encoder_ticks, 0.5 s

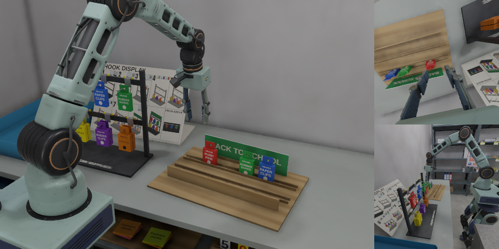R joints 13 31 5 90 -1 48 -5, 603 -87 211, 18 0 -98, 6 100 1, 52. Torso joints 427. Base. Camera -540 -628 780, 81 41 -43, 45 -89 -1
2200,2405,2109,3078,2031,2597,1994,52,427,0,0,2048

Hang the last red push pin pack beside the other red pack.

2222,2516,2099,3028,2029,2532,1967,52,428,0,0,2048
